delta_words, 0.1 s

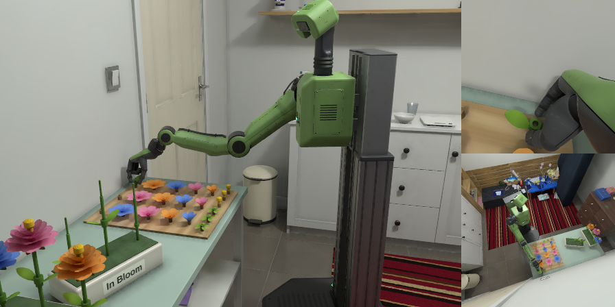R -387 603 1556, -16 93 -33, -91 -1 42, 14, tips 15 27 124, 15 68 126, 6 43 74, -10 40 66. Base. Camera 643, 0 30 95, 100 1 0

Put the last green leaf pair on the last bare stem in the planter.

R down 3 tipaway 0 close 1t500500500i500500500m500500499r500500500 B500500500
